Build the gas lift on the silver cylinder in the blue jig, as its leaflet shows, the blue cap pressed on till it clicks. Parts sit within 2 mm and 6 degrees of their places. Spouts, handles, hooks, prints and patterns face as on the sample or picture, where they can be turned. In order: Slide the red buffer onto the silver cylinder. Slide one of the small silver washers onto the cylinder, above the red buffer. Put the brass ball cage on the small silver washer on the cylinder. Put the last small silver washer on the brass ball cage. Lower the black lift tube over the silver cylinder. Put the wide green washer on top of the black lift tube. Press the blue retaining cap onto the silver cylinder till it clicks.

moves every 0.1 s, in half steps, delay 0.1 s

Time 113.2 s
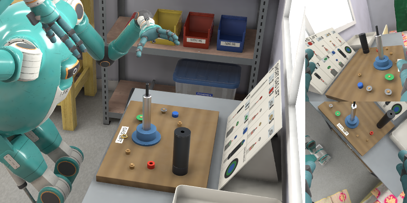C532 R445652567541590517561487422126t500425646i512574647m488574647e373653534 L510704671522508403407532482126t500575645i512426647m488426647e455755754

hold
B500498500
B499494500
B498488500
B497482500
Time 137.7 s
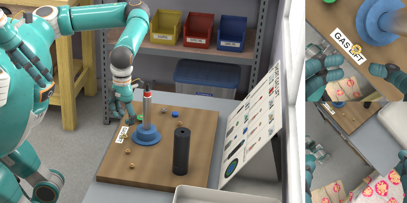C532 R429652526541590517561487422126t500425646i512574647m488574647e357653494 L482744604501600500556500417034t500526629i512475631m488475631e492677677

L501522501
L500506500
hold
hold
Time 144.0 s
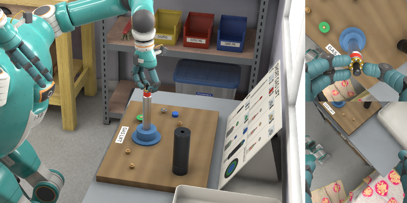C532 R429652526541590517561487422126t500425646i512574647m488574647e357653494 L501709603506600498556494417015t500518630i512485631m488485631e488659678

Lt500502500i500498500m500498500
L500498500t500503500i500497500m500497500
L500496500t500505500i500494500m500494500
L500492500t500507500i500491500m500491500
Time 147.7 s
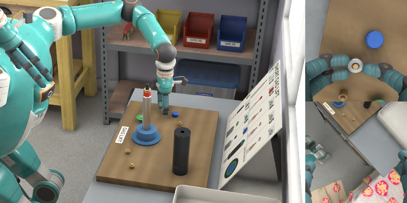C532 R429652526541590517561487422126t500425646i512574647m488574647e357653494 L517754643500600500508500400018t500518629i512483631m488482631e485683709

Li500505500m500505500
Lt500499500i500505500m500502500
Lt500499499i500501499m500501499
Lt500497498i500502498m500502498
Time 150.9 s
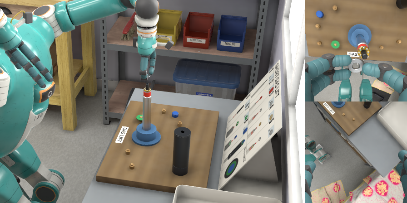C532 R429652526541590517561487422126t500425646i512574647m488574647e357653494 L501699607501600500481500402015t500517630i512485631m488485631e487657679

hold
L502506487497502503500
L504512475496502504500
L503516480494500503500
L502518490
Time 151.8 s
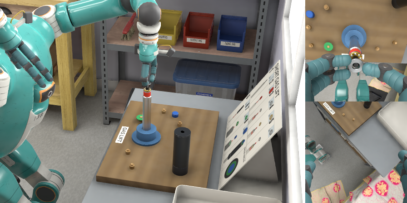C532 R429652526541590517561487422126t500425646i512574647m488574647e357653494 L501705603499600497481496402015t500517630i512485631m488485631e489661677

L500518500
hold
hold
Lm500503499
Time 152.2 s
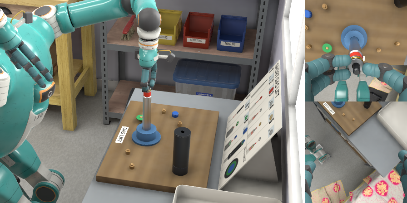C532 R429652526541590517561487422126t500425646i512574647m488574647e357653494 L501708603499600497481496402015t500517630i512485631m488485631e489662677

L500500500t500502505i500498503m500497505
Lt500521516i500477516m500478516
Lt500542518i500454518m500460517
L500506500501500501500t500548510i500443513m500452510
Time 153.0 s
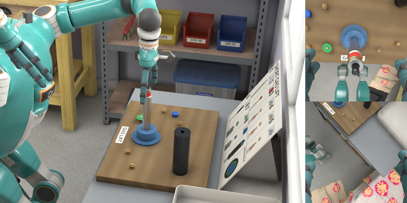C532 R429652526541590517561487422126t500425646i512574647m488574647e357653494 L501708603498600497481497402126t500574646i512427647m488430648e489662677

Lt500502499m500496499
Lt500501500
L500496500t500496500i500503500m500503500
L500482500t500487500i500511500m500512500
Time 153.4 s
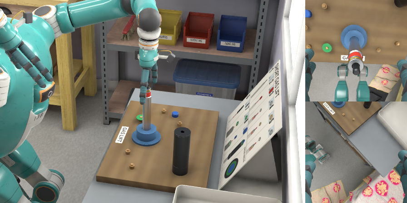C532 R429652526541590517561487422126t500425646i512574647m488574647e357653494 L501708603498600497481497402126t500574646i512427647m488427647e489662677

L501464499t500488500i500511500
L505456482500502497500t500490499i500510499m500510499
L509460463499502493500t500493499i500510499m500510499
L513478452495504483500t500494500i500511500m500511500
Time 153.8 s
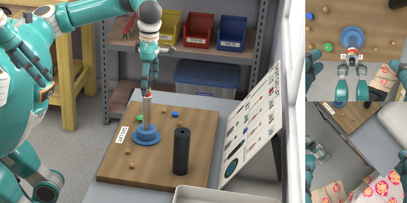C532 R429652526541590517561487422126t500425646i512574647m488574647e357653494 L502700599501600496480497402101t500560645i512442647m488442647e488658672

L514494451491506473500t500495500i500512500m500512500
L513504452490508469500t500494500i500512500m500512500
L513506452490508466500t500493500i500510500m500510500e495490486
L513508452490510466500t500492500i500505500m500505500e495490486
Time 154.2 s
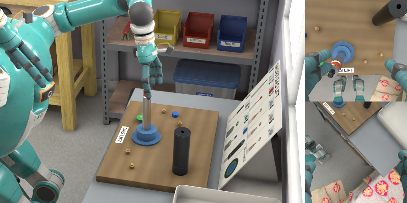C532 R429652526541590517561487422126t500425646i512574647m488574647e357653494 L506700588523597489474495404079t500553645i512456647m488456647e486656668

L513510455488510467500t500491500i500503500m500503500
L514516457488508467500t500502500i500501500m500501500
L514516457490508466500t500499501i500505500m500505500
L514520457490508466500t500497500i500501500m500501500
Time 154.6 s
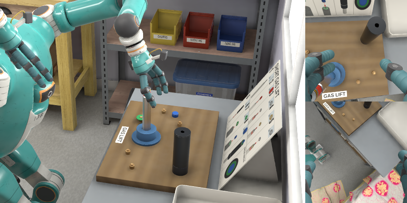C532 R429652526541590517561487422126t500425646i512574647m488574647e357653494 L510702578546587480466496406073t500549646i512459647m488459647e486656664

L514524459488510467500
L514530462488510467500t500496500
L515534466488508467500t500498500i500501500m500501500
L516544468491508470500t500498500i500499500m500499500
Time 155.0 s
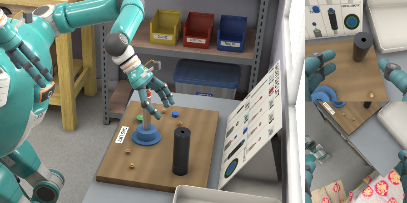C532 R429652526541590517561487422126t500425646i512574647m488574647e357653494 L514708569564570470459498409067t500544646i512460647m488460647e487660661

L518552469492506477500
L518550478496504487500i500499500m500499500
L515540486
L507524496499500499500
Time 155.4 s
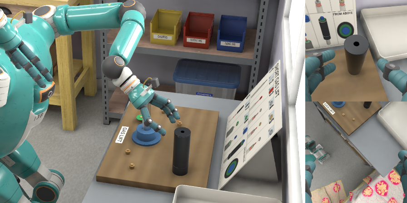C532 R429652526541590517561487422126t500425646i512574647m488574647e357653494 L518718564570562465456500410066t500543646i512459647m488459647e488667657

L503508500
hold
hold
L507508496
L517516492
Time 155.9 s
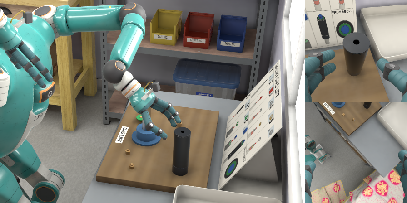C532 R429652526541590517561487422126t500425646i512574647m488574647e357653494 L518720564571561465456500410066t500543646i512459647m488459647e488669656

L521520491
L523520489
L522520488
L520518489501498499500e496506484
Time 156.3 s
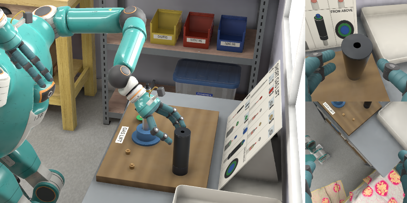C532 R429652526541590517561487422126t500425646i512574647m488574647e357653494 L523724562571562465456500410066t500543646i512459647m488459647e488672654

L519516491
L516514491500500500500
L510508496
hold
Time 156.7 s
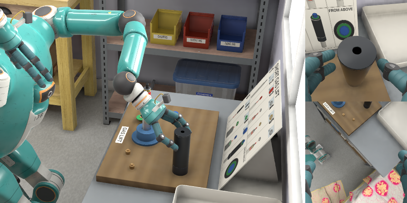C532 R429652526541590517561487422126t500425646i512574647m488574647e357653494 L527728560571562466457500410066t500543646i512459647m488459647e487674652

hold
L500500500t500496500i500504500m500504500
Lt500488500i500512500m500512500
Lt500488500i500512500m500512500
Lt500492500i500507500m500507500
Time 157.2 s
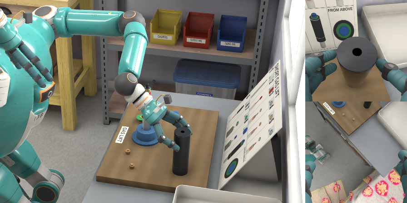C532 R429652526541590517561487422126t500425646i512574647m488574647e357653494 L527727560571562466457500410052t500535646i512466647m488466647e488674652

Lt500493498i500505499m500505499
Lt500484495i500512497m500512497
Lt500475491i500519494m500520494
Lt500475491i500520494m500521494
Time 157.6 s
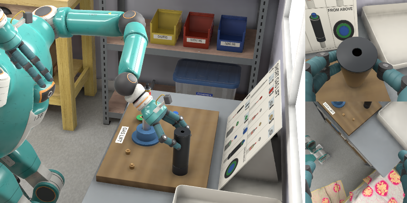C532 R429652526541590517561487422126t500425646i512574647m488574647e357653494 L527728560571562466457500410043t500530645i512470646m488470646e488674652

L500496500t500474491i500521494m500522494
L500486500
L500470500m500522494
L500458500
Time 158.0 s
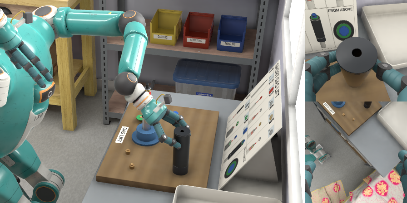C532 R429652526541590517561487422126t500425646i512574647m488574647e357653494 L527726560571562466457500410042t500530645i512471646m488470646e487672652

L500446500
L499430501500496500500
L499412501500492500500
L497404503500492500500
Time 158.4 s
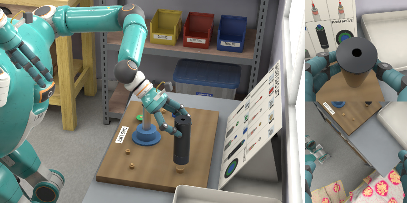C532 R429652526541590517561487422126t500425646i512574647m488574647e357653494 L527712560572562467458500409042t500530645i512471646m488470646e486664653

L494402508500490500500
L488404517500488500500
L484406526500488500500
L476416539500490500500
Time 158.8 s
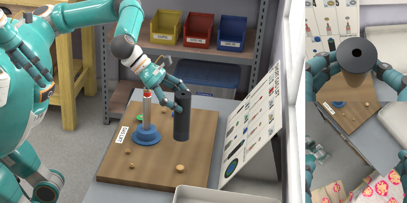C532 R429652526541590517561487422126t500425646i512574647m488574647e357653494 L525691563574562473466500406042t500530645i512471646m488470646e482653654

L470424547500490500500e485448531
L466438557500488500500
L463450563500488500500
L460464568500490500500
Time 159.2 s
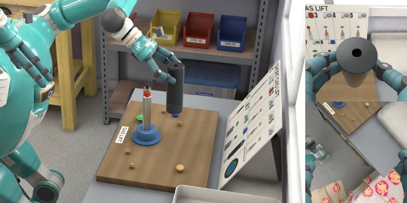C532 R429652526541590517561487422126t500425646i512574647m488574647e357653494 L518675574576562479473500404042t500530645i512471646m488470646e480643662

L457474571500490500500
L456484572500490500500
L460490568500492500500
L469496554
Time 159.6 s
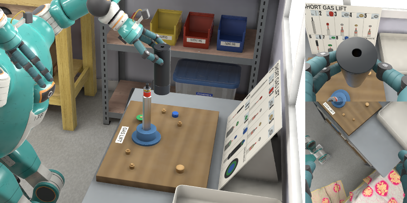C532 R429652526541590517561487422126t500425646i512574647m488574647e357653494 L509670590578561484480500402042t500530645i512471646m488470646e478639673

L479500536
L490500518
hold
L499500499
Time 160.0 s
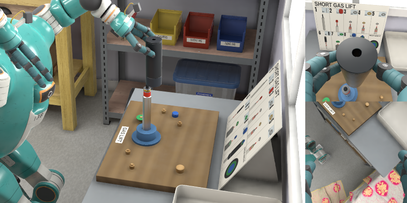C532 R429652526541590517561487422126t500425646i512574647m488574647e357653494 L505670597578561485481500402042t500530645i512471646m488470646e478638677

hold
L499500501
L493502513501500501500
L485506525
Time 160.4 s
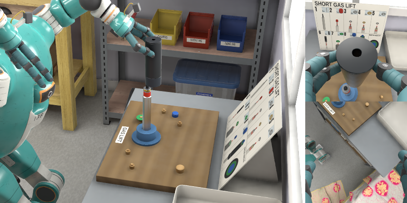C532 R429652526541590517561487422126t500425646i512574647m488574647e357653494 L504670597578561485481500402042t500530645i512471646m488470646e478638678

L484512529503500503500
L484522526
L490536515e504506510
L497546506501498501500e507510502
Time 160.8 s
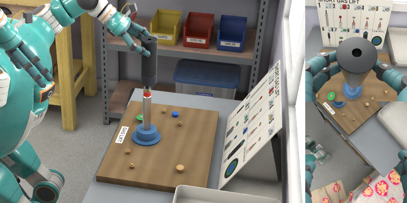C532 R429652526541590517561487422126t500425646i512574647m488574647e357653494 L501674603577563486481501402042t500530645i512471646m488470646e479639682

L500544500
L500540500501500501500
L500532500
L500528500
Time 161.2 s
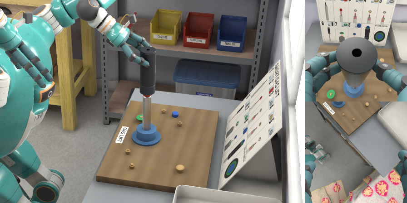C532 R429652526541590517561487422126t500425646i512574647m488574647e357653494 L501683603576563487482502402042t500530645i512471646m488470646e481642681

L500532500
L500542500
L500558500
L499572499
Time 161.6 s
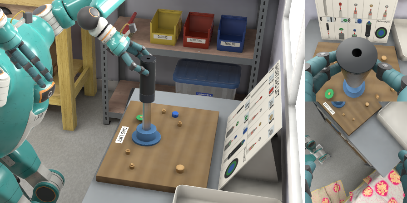C532 R429652526541590517561487422126t500425646i512574647m488574647e357653494 L501692603576563487482502402042t500530645i512471646m488470646e483647680

L499574499e516534485
L499566501e513530488
L499548501e510522493
L500532500
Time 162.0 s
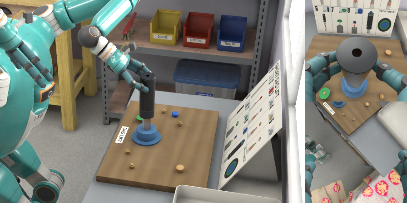C532 R429652526541590517561487422126t500425646i512574647m488574647e357653494 L500707603576563487481502402042t500530645i512471646m488470646e486654677

L500524500
L500520500
L500520500
L500518500
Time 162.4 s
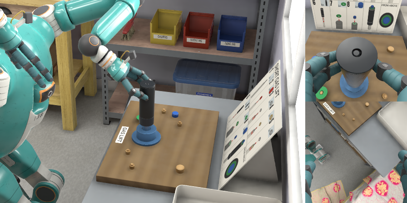C532 R429652526541590517561487422126t500425646i512574647m488574647e357653494 L501712603576563487482502402042t500530645i512471646m488470646e487657676

L500510500
hold
hold
hold
Lt500480494i500515496m500516496
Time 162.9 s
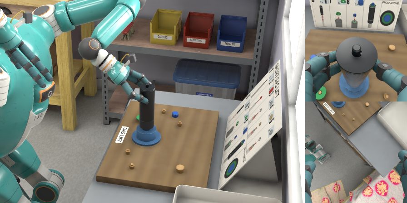C532 R429652526541590517561487422126t500425646i512574647m488574647e357653494 L500714603576563487482502402042t500530645i512471646m488470646e488658675

Lt500492501i500505501m500507501
Lt500515506i500482505m500483505
Lt500538503i500464503m500465503
Lt500541499i500459498m500459498
Lm500472495
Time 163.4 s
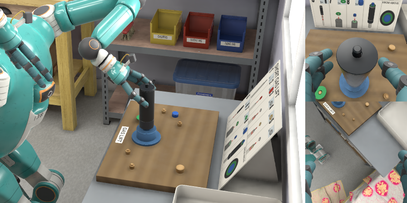C532 R429652526541590517561487422126t500425646i512574647m488574647e357653494 L501714603576563487482502402106t500562650i512439650m488439651e488658675

Lt500513496
Lt500507497
hold
L496494501t500494500i500507500m500507500
